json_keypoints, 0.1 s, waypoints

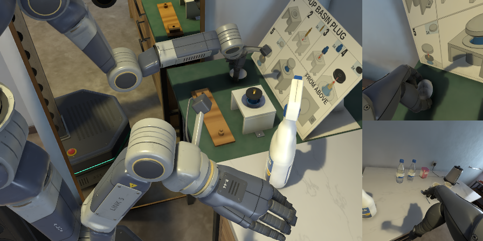R 474 -214 270, 29 23 -93, 86 -49 14, 96, tips 15 -12 123, 21 106 124, 4 106 125, -13 107 122, -28 104 102. L 559 428 15, 0 0 -100, -37 -93 0, 34, tips 15 -13 124, 15 -79 125, 6 -43 72, -10 -41 64, -22 -39 58. Base. Camera 349 -560 866, 1 68 -73, 100 -5 -4
{"right": {"points": [439.4, -241.4, 381.9, 423.7, -185.4, 261.9, 523.7, -241.8, 278.6], "thumb": [15.0, -12.1, 123.1], "index": [21.1, 105.7, 124.2], "middle": [4.0, 106.3, 125.3], "ring": [-12.5, 106.7, 121.6], "little": [-28.1, 104.4, 102.2]}, "left": {"points": [559.0, 428.0, 134.7, 549.4, 402.8, 14.8, 569.2, 452.5, 14.7], "thumb": [15.1, -12.9, 124.0], "index": [15.2, -79.3, 125.4], "middle": [6.3, -43.5, 72.5], "ring": [-10.0, -40.8, 64.0], "little": [-21.5, -39.2, 58.2]}, "base": [0.0, 0.0, 0.000]}

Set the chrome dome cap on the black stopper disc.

{"right": {"points": [439.3, -242.1, 381.7, 423.8, -186.0, 261.7, 523.7, -242.4, 278.5], "thumb": [14.9, -12.0, 123.1]}, "left": {"points": [558.5, 427.7, 136.7, 552.2, 409.8, 16.7, 566.4, 445.5, 16.8], "thumb": [16.1, -26.9, 123.0], "index": [16.2, -66.3, 123.4], "middle": [6.3, -43.5, 69.5], "ring": [-10.0, -40.8, 61.0], "little": [-20.5, -40.2, 55.2]}, "base": [-0.4, 0.1, 0.000]}
